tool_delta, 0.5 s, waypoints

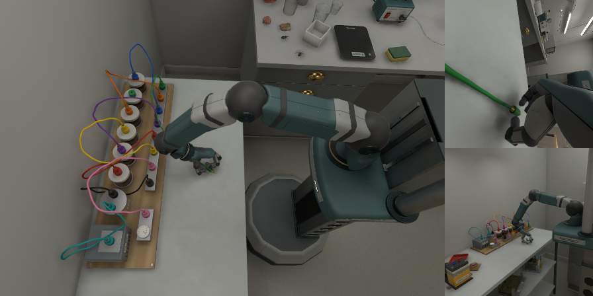R 10 986 380, 27 86 -44, 88 -4 47, 16, tips 17 25 106, 17 69 108, 6 43 74. Base. Camera 994, 5 90 44, 100 -6 0

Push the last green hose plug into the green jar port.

R506500508501501500496t500504501i500495500m500500500
